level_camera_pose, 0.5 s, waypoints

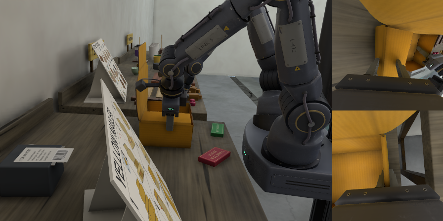R 19 370 1139, -37 93 2, 3 0 100, 9. L 26 306 899, 2 88 47, 2 -47 88, 48. Base. Camera 394, 1 29 96, 100 -5 0
R505593535463593502503500600009 L507576475502588547502453588048 B500500500

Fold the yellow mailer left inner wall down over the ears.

R505593535463593502503500600004 L506580476493598517503483598036
